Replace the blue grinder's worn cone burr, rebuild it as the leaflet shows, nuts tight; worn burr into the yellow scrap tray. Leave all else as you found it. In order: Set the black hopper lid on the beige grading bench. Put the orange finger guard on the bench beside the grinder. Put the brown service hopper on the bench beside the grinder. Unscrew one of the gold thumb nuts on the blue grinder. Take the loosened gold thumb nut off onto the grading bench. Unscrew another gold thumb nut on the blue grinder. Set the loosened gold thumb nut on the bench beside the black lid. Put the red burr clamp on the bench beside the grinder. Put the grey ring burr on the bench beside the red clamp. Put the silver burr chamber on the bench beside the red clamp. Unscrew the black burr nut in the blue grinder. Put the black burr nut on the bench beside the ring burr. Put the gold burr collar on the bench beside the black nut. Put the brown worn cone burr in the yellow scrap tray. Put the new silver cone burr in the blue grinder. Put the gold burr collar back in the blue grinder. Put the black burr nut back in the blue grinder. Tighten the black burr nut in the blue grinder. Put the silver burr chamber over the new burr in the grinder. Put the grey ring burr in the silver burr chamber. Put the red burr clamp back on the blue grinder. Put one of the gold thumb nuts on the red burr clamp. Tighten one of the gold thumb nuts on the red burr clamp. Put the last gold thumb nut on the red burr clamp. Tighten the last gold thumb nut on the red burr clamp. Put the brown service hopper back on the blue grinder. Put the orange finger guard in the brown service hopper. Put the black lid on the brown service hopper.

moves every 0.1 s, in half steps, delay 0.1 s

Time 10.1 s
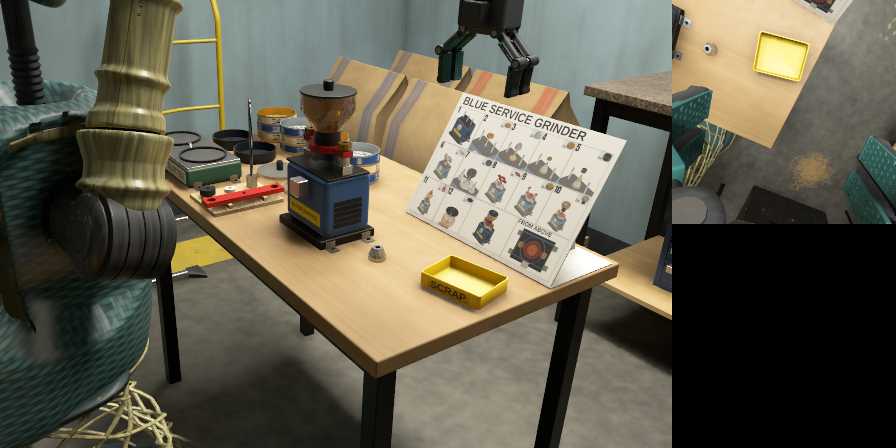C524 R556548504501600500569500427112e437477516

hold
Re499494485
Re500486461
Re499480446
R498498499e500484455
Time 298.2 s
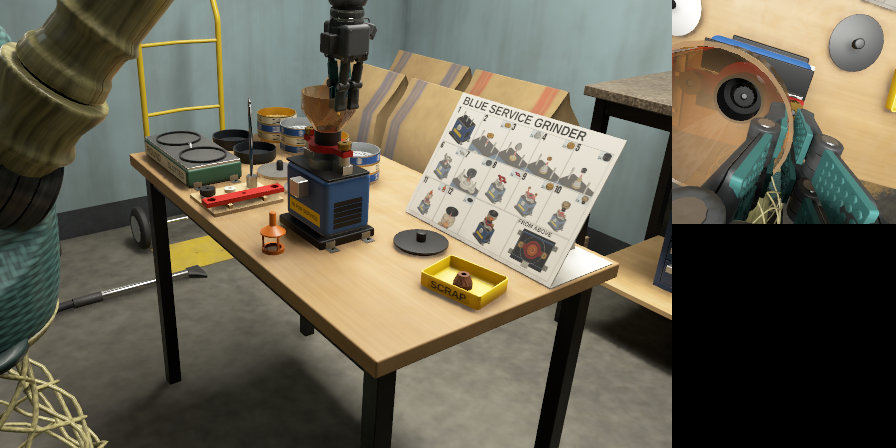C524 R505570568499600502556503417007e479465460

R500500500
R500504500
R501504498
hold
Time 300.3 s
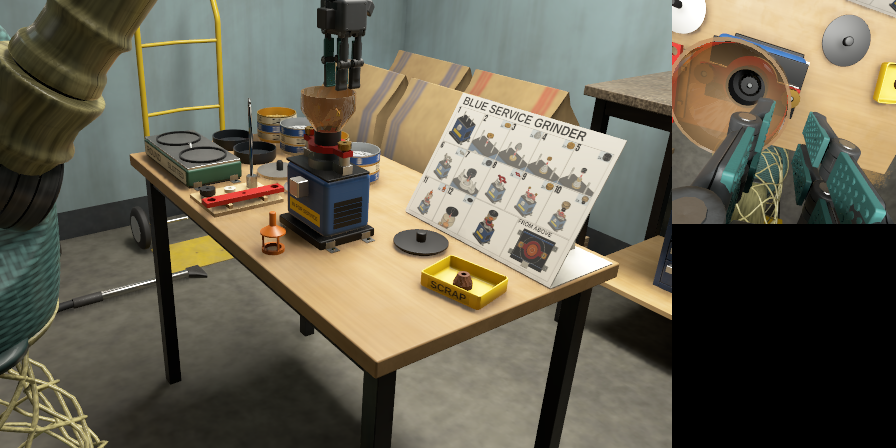C524 R502558567500600500556500417028e473460457

R402520455e465474463
R411566458e479484481
R430596465e492494504
R446612473499498502500e503504525
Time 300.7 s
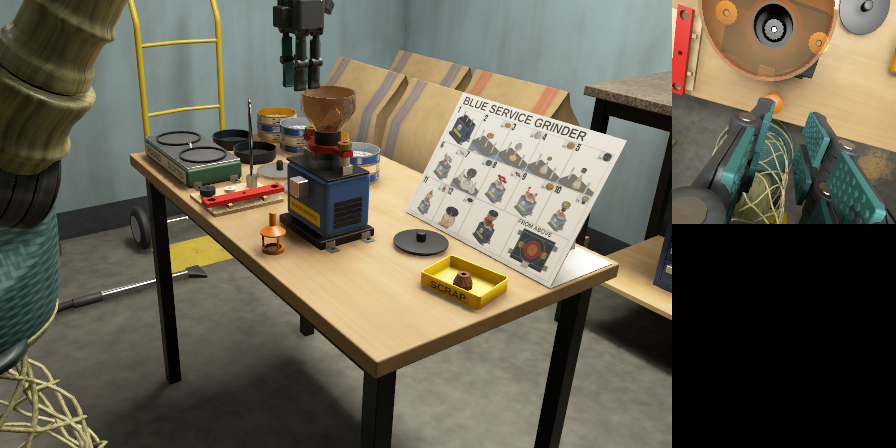C524 R482560558501600500556500417028e466454449

R458620482e510512542
R471624487e515518557
R480626490e518522566
R485618494e518526571
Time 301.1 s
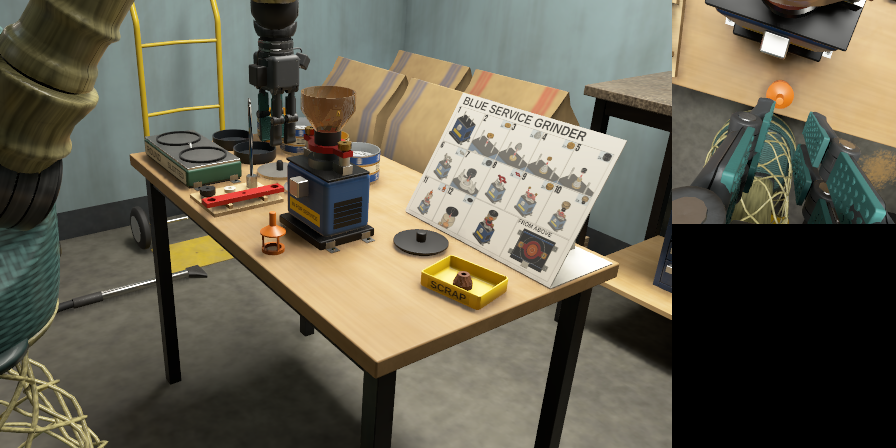C524 R473586553500600500557499417028e467456458

R491610496
R494584498
R499556497
R498528499
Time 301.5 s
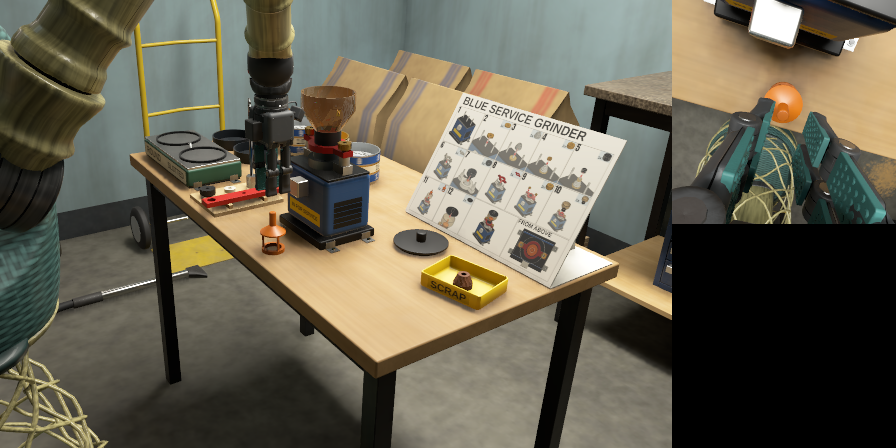C524 R471610552500600499556500417028e470461473

hold
R500500500
hold
R500500500
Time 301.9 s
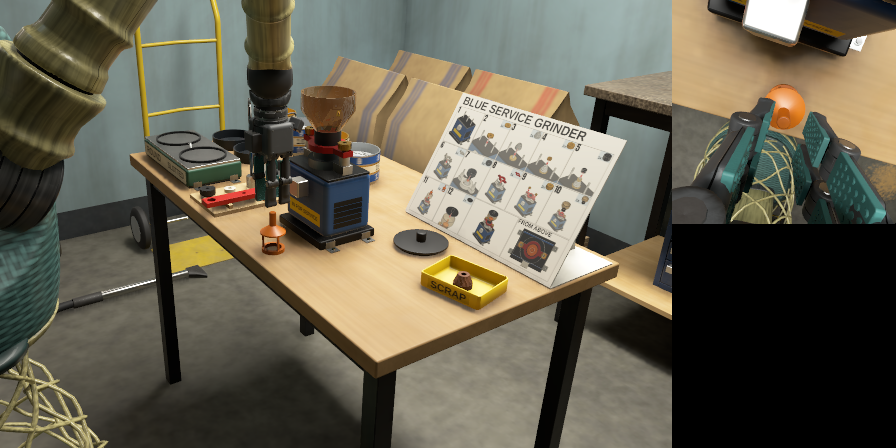C524 R471613552500600500557500418028e470462476

R500512500
R500526500
R499534502e511516521
R499532502e511516521
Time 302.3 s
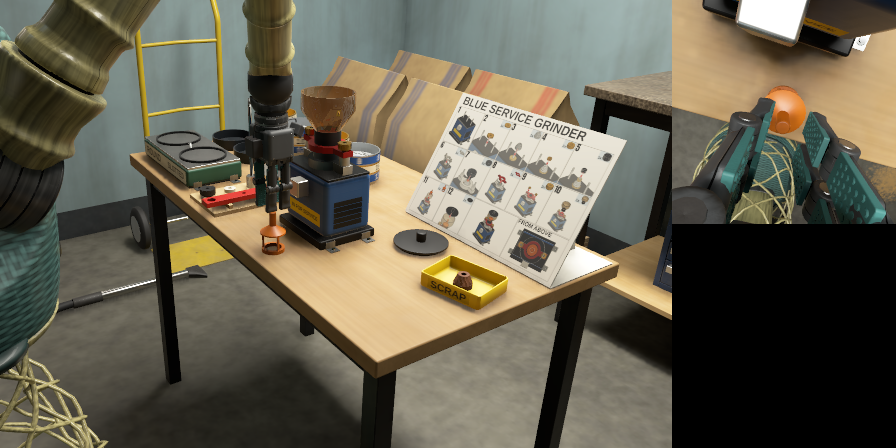C524 R471617552500600500556500417028e470463479

R500530500e506514524
R498528499e502512522
R498518499e501508515
Re500502506
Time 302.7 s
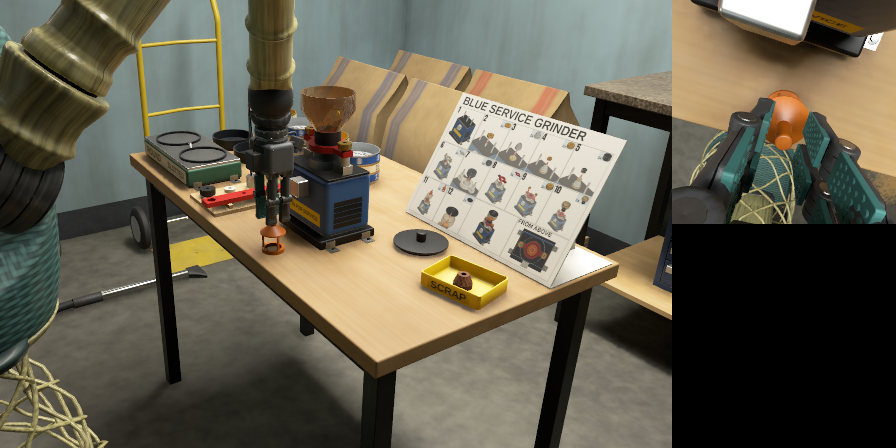C524 R470624552500600500556500417028e472467483

hold
R500500500500500500479
hold
hold
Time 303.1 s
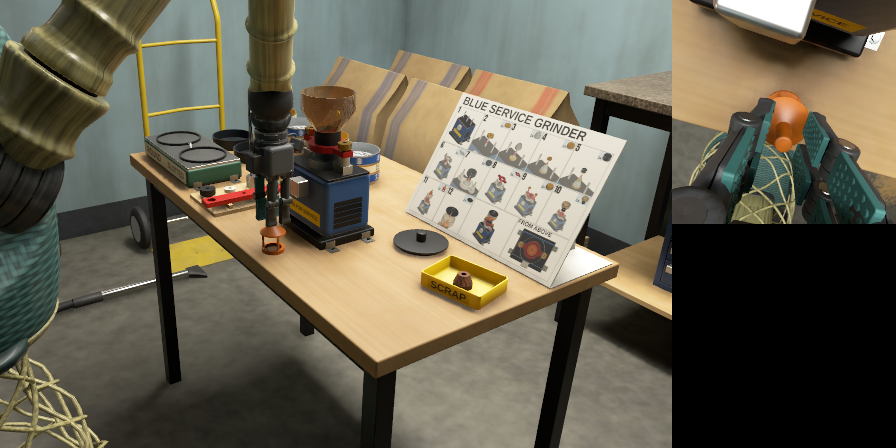C524 R471624552500600500556500417021e472467484

hold
hold
hold
R500480500
R500458500
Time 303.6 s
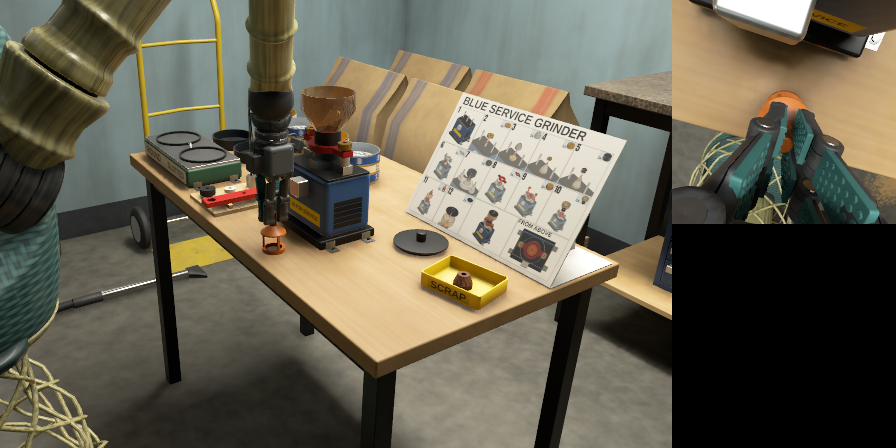C524 R471624552500600500556500417008e472467484

R500426500
R501398503
R503380503e486464412
R504372506e488470412
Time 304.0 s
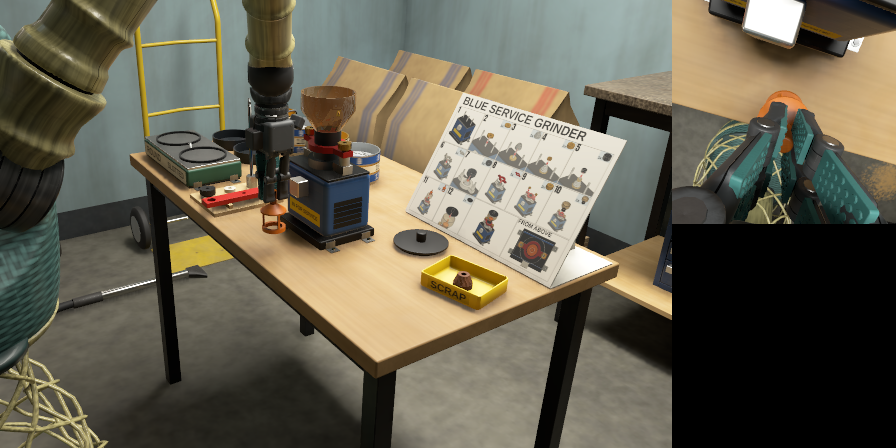C524 R471609553500600500556500417008e470461473

R505370508e485474420
R509370510e481476431
R512370513e481480442
R515370518e481484454
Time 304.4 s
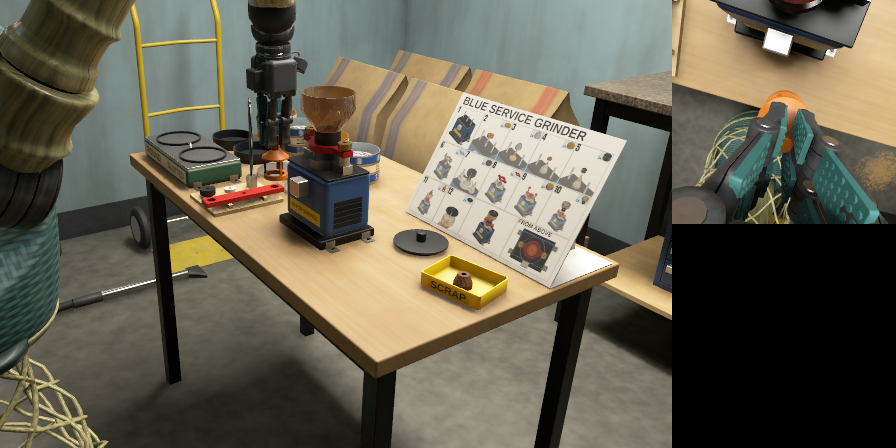C524 R472581554500600500557500418008e466455455

R519372522e482488468
R525376529e487490482
R535380539e491494501
R546392549e498500523
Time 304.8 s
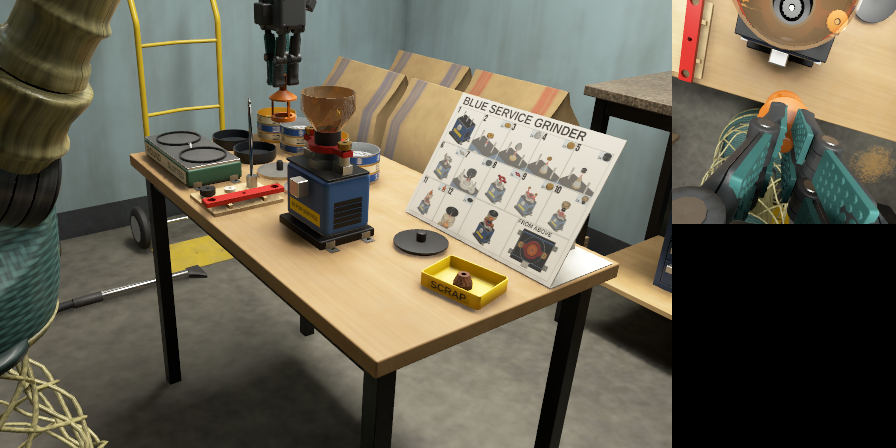C524 R477553558500600500557500418008e462452447

R560422563e510510548
R568458575e520520567
R567508572e528528574
R557546560500502500500e530532567
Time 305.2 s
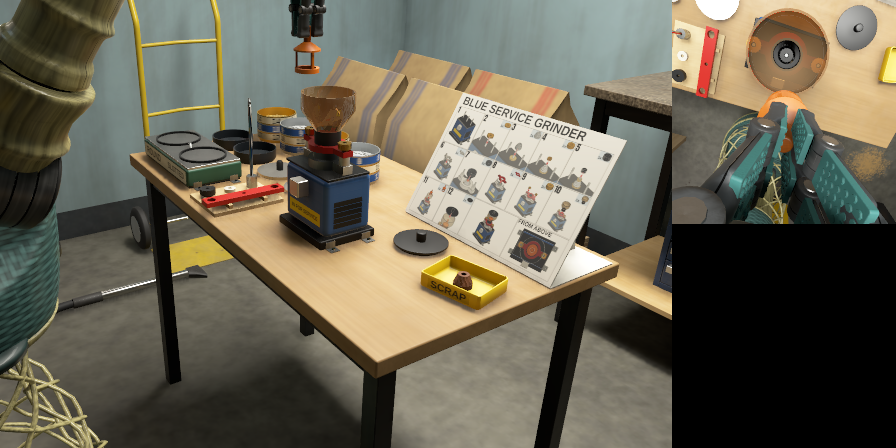C524 R489536570500600500557500418008e464453456

R535556537e524524545
R515544516e513514522
R502522505e506506507
hold
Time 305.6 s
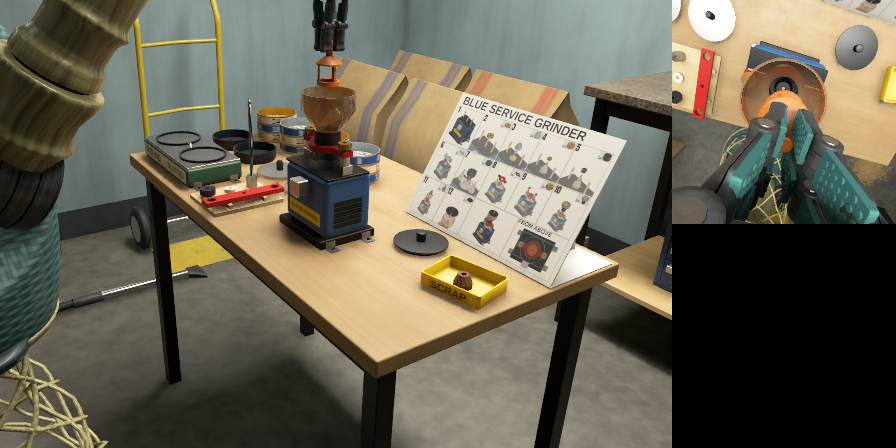C524 R497545579499600500556500417008e469459466

R500502500
hold
hold
hold
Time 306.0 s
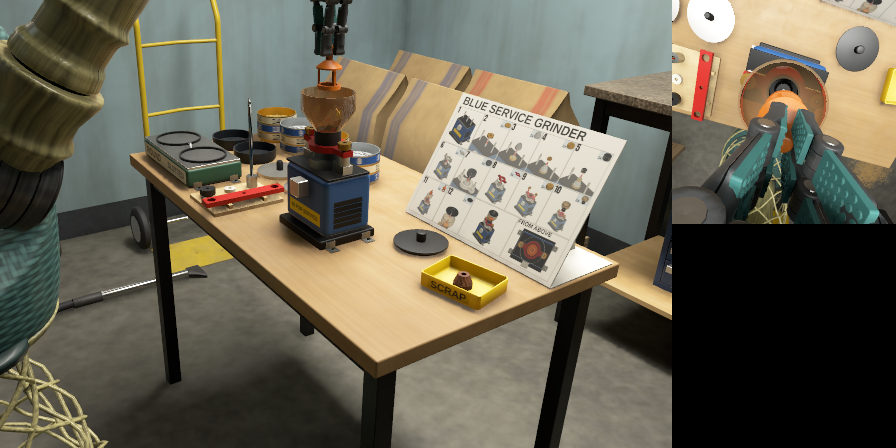C524 R497546579500600500556500417008e469459466

R499514502
R499530502
R500546500
R500552500
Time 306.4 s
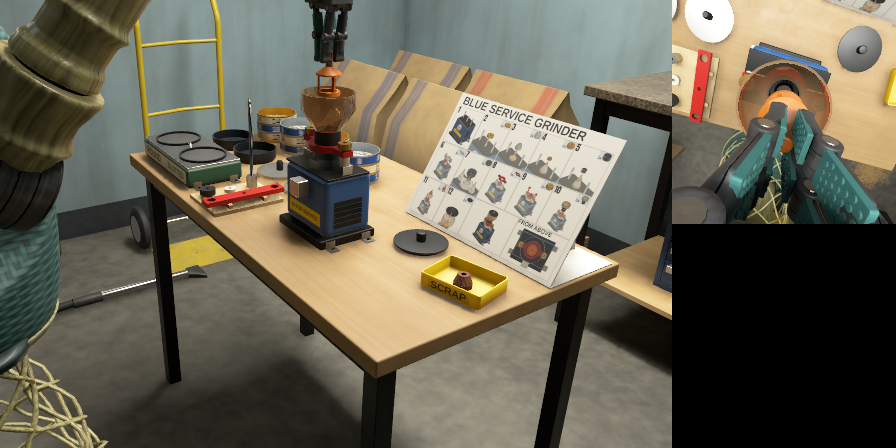C524 R497551579500600500556500417008e470459467

R498556499e513512511
R497554501e515514512
R500542500e511510511
R500530500e506506507
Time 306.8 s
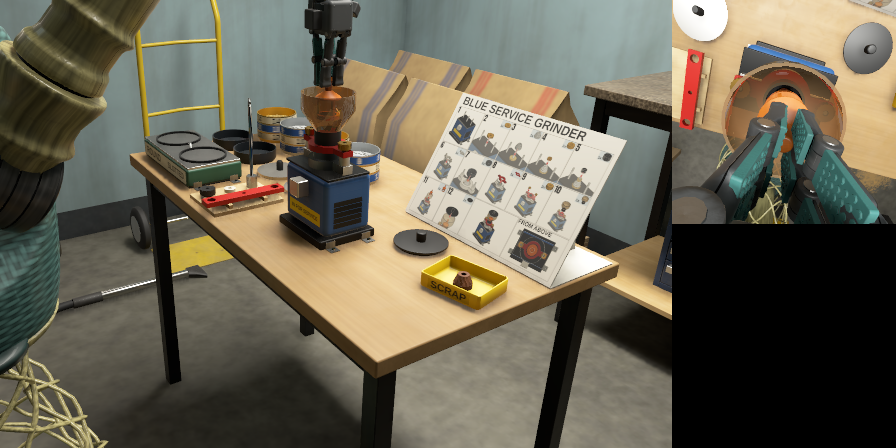C524 R497563579500600500556500417008e472462469

R498520499e504506506
R497516501e503506503
R499516502e503504503
R500514500e503502503
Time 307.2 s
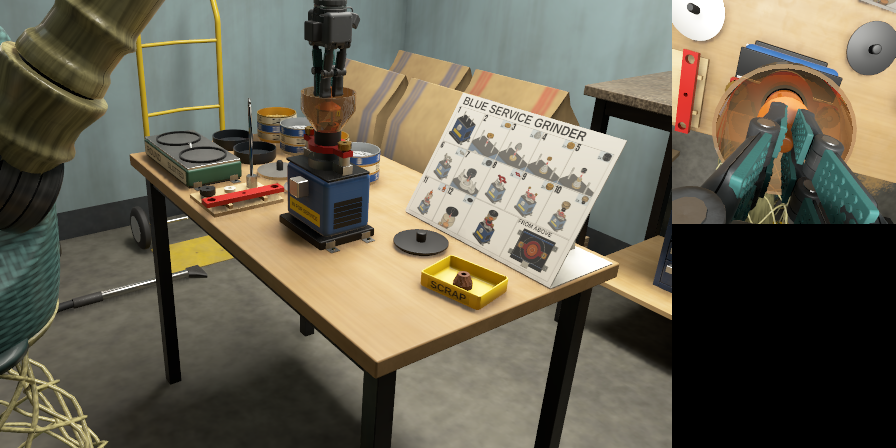C524 R497567579500600500556500417008e474463471

R498508499e501502503
R498502499
hold
hold
R500506500
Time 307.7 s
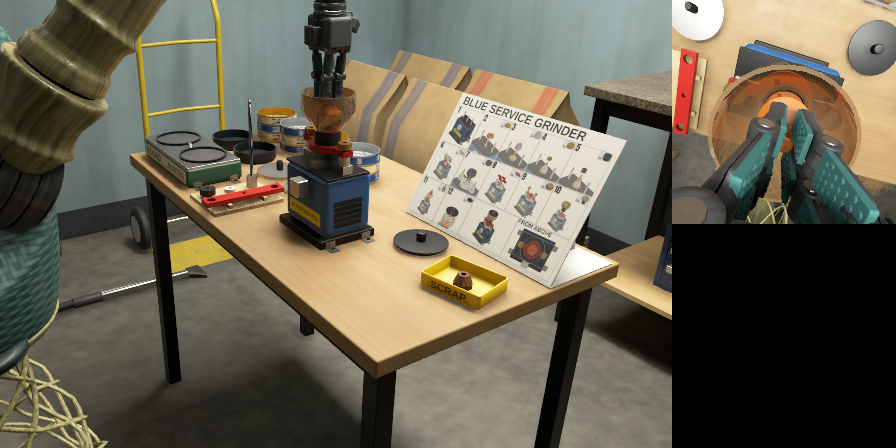C524 R497569579500600500556500417008e474464471

R500514500
R500518500
R500518500
R498516499
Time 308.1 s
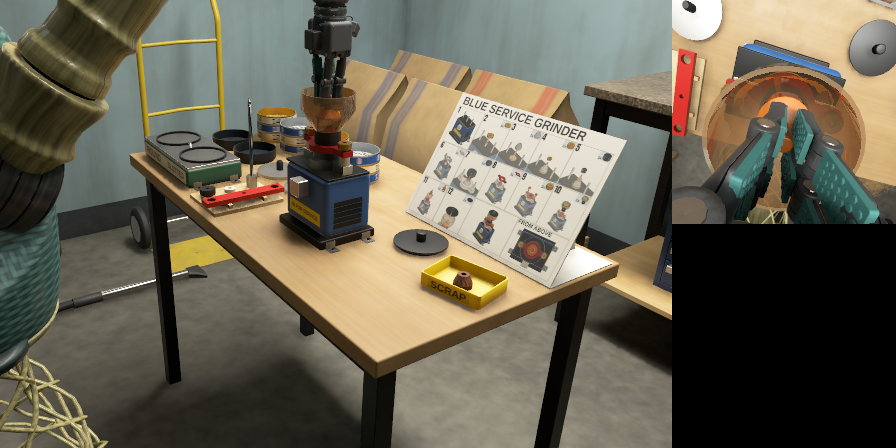C524 R497571579500600500556500417008e474464472

R498512499
R499506502
hold
hold
